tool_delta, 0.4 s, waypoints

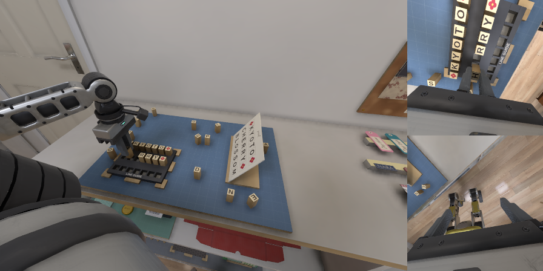R 286 169 11, 0 100 0, 80 0 -60, 110. L -248 365 362, 0 100 0, -21 0 -98, 17. Base. Head 37 40. Camera 433, 0 65 76, 100 0 0

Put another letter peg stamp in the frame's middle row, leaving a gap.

L500500503500500500483 B500500500
